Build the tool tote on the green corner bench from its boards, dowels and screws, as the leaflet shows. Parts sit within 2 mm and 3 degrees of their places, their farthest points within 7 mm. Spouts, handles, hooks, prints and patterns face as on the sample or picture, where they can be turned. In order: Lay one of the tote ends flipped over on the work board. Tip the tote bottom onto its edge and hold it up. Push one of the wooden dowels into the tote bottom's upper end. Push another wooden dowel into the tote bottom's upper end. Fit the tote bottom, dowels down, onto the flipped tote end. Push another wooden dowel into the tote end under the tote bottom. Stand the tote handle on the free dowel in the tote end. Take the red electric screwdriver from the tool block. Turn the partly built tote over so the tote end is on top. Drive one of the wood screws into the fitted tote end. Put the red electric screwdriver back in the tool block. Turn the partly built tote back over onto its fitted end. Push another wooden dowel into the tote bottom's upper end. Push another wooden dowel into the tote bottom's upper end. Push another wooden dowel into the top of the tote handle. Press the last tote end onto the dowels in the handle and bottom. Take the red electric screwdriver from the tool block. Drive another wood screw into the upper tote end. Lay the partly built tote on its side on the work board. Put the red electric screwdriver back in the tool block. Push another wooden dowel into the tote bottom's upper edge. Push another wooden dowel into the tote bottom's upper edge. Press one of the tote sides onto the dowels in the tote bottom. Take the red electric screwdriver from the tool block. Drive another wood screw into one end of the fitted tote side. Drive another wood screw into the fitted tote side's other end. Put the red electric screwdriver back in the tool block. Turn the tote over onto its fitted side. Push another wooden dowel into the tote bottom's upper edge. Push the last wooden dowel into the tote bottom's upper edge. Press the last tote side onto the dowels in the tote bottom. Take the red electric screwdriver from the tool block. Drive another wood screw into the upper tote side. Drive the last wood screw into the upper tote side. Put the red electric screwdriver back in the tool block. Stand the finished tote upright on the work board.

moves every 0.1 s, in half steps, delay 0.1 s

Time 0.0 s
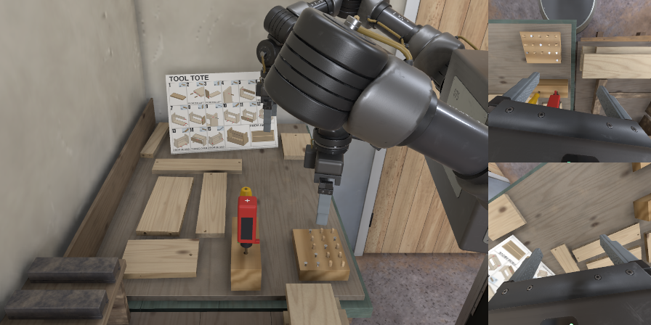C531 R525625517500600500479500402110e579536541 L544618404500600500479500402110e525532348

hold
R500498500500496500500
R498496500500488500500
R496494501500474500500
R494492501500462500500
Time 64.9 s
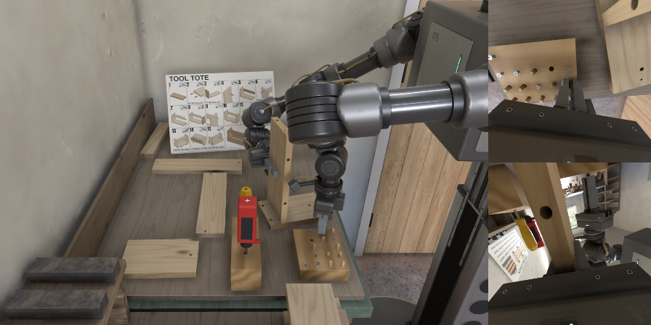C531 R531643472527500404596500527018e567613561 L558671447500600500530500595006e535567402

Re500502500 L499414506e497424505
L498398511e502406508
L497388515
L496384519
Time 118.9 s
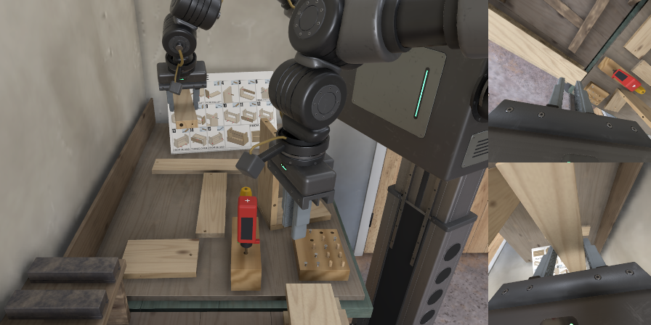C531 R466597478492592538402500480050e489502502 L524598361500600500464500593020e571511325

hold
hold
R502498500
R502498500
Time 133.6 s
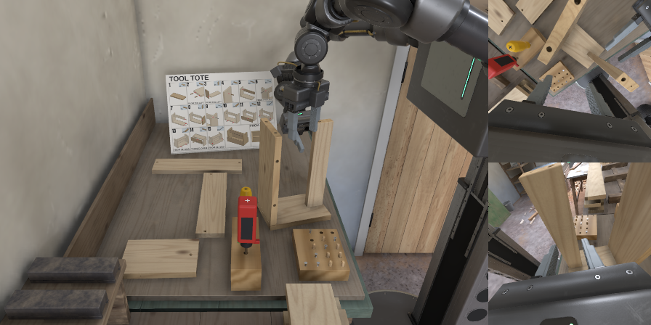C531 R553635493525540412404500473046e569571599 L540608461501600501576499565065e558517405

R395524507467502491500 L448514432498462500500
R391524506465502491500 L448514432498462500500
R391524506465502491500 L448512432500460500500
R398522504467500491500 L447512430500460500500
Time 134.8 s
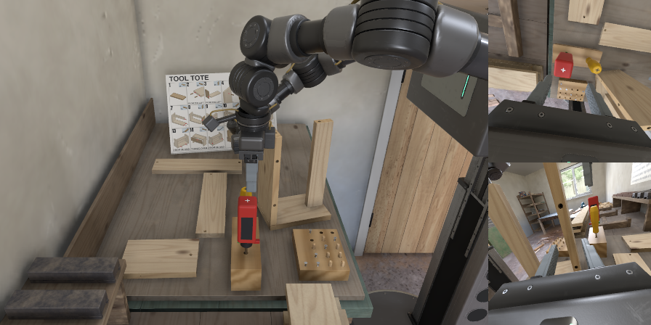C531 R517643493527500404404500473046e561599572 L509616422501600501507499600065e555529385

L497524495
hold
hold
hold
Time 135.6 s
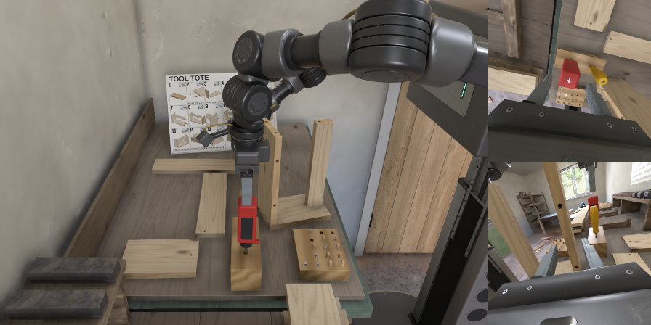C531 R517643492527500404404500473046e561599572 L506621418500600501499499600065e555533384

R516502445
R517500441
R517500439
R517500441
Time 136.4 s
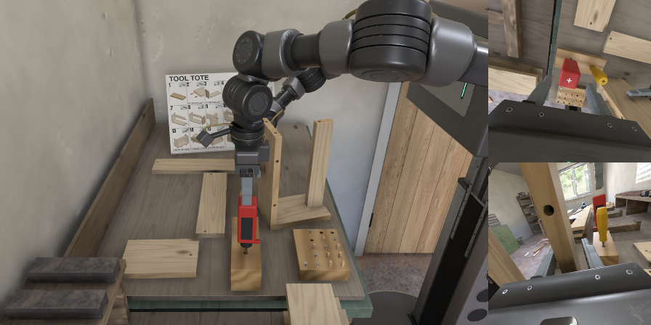C531 R523643472527500404404500473046e559601566 L506621418500600501499499600065e555533384

R500500500
hold
hold
hold
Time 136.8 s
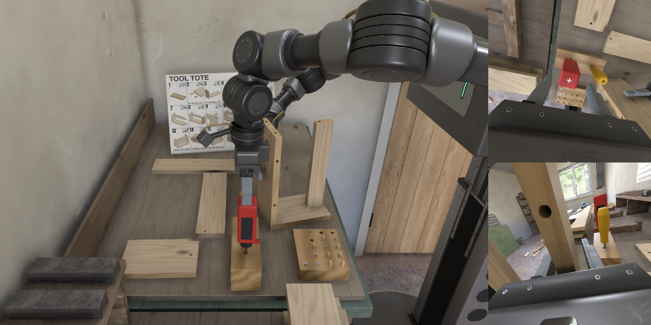C531 R523643470527500404404500473046e559602565 L506621418500600501499499600065e555533384

R500500500500500500460
R500500500500500500460
R500500500500500500460
hold
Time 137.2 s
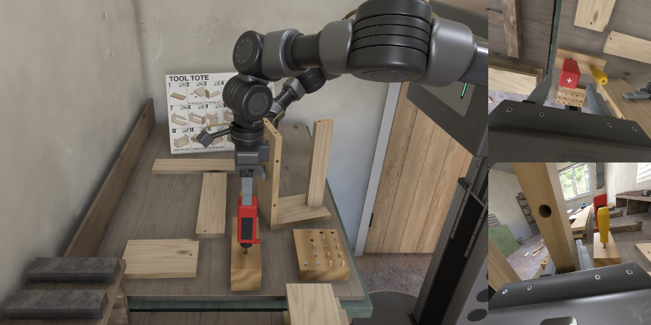C531 R523643470527500404404500473019e559602565 L506621418500600501499499600065e555533384

hold
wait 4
L502520500498504500500
L504540501498506500500
L504562501498506500500
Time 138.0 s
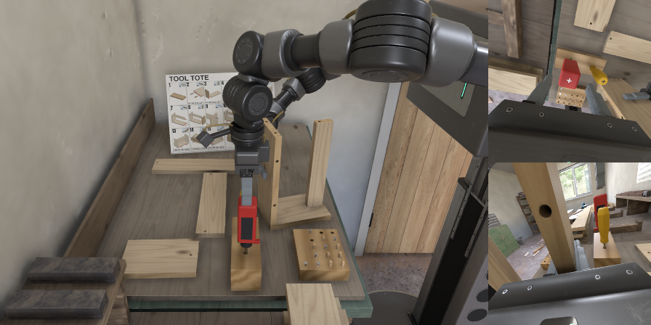C531 R523643470527500404404500473018e559602565 L506622418500600501500499600065e554533384

L500568500
L500574498
L500574500e492544508
L500566500500500500500
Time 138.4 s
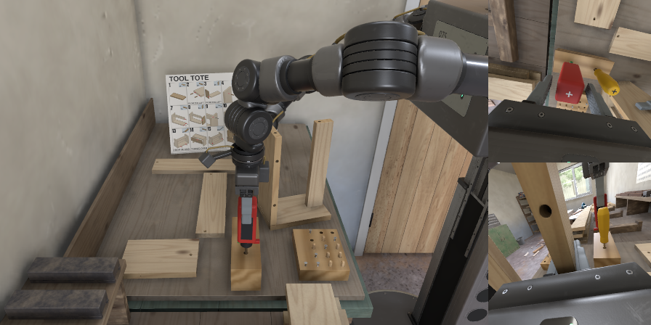C531 R523643470527500404404500473018e559602565 L507634418500600500503500600065e552542385

L500552500
L502530500
L502512500
L500502500
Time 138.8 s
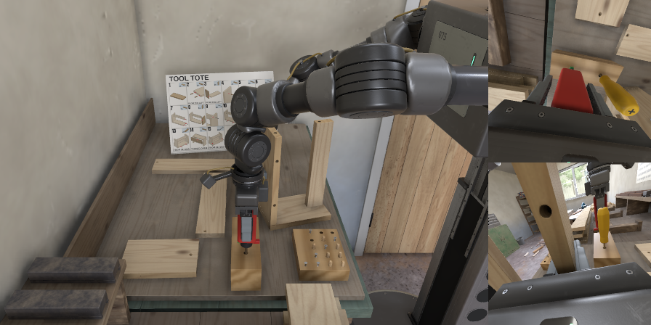C531 R523643470527500404404500473018e559602566 L507646418500600500503500600065e551549386

hold
hold
hold
hold
hold
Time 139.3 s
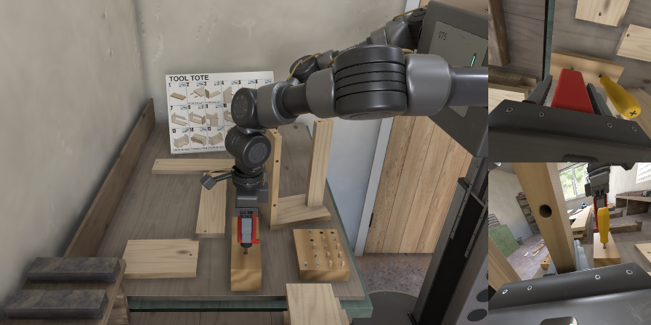C531 R523643470527500404404500473018e559602566 L507647418500600500503500600065e551549386

L500498500500500500460
L500498500500500500460
L500500500500500500460
L500500500500500500460
L500500500500500500460
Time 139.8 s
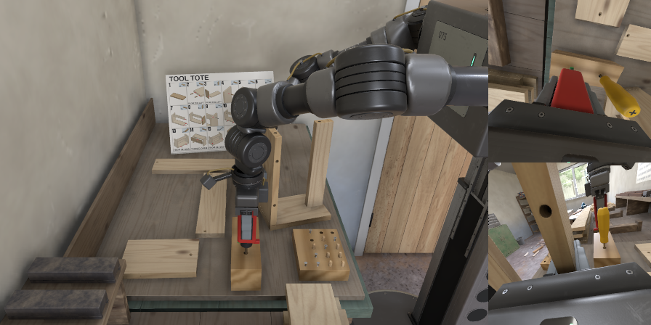C531 R523643470527500404404500473018e559602566 L507647418500600500503500600042e551549386

L500500498500500500490
L500500498500500500490
L500500498500500500490
hold
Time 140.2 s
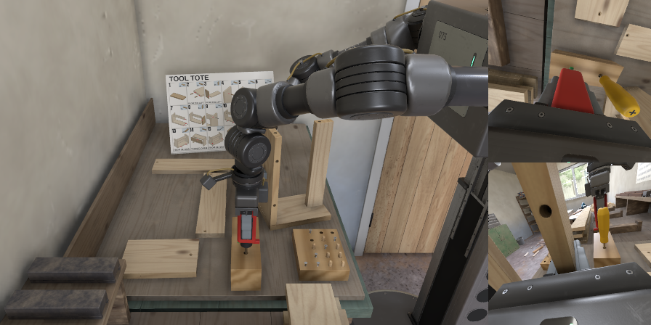C531 R523643470527500404404500473018e559602566 L507647418501600500503500600042e551549386

hold
hold
hold
hold
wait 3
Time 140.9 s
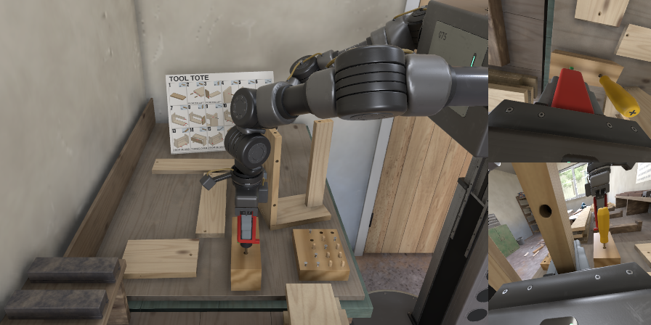C531 R523643470527500404404500473018e559602566 L507647418501600500503500600042e551549386

hold
L500478500
L500454500
L500426500
L502414500
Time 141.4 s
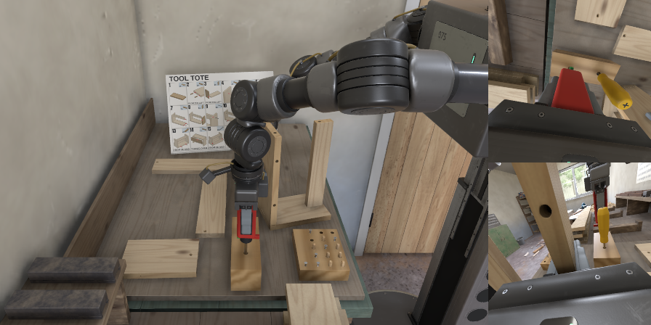C531 R523643470527500404404500473018e559602566 L507641418500600500503500600042e552546385

L502418500
L500436500
L500462500
hold
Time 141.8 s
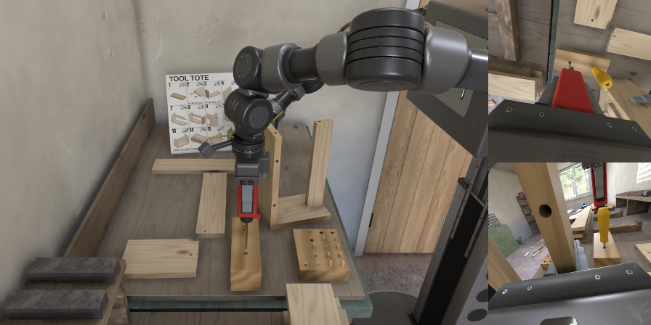C531 R523643470527500404404500473018e559602565 L507627418500600500503500600042e554537384

hold
hold
hold
hold
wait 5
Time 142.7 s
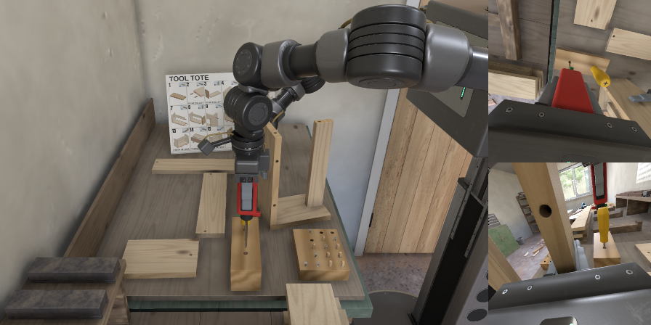C531 R523643470527500404404500473018e559602566 L507626418500600500503500600042e554535384

R502478500 L520496508500492500500
R504458501 L545496517500484500500
R521448510500494500500 L574494528500476500500
R544458523500486498500 L598494535500468500500e510492471
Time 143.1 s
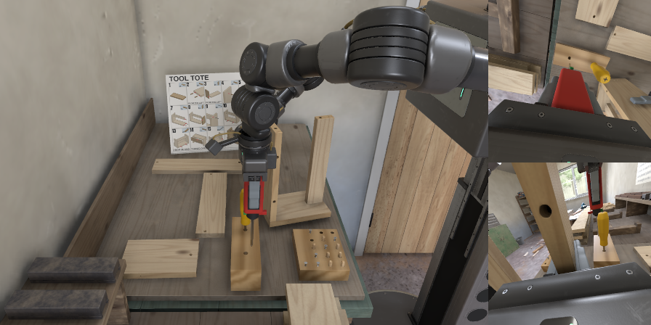C531 R523640470527500404404500473018e559600568 L510627419500600500497500600042e554535382

R570482540500476498500 L611494539500462498500e510494471
R585506549500470498500 L612494540500462498500e506496482
R580516546500472498500 L608496543502462498500e506482499
R561514535501480496500 L608496543502460498500e503480512
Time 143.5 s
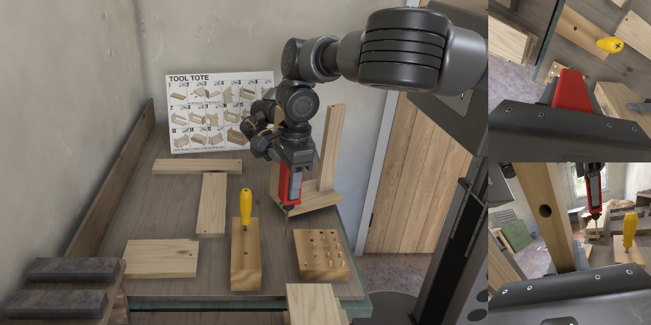C531 R535636477540501408409499460018e559594574 L531626427500600500473500596042e556534376

R535506519505488487500 L612496540502460498500e500486516
R516500507511494477500 L612496540500462498500
R504498499521500465500 L602506536500466498500
R502498500528502453500 L585520532500470498500
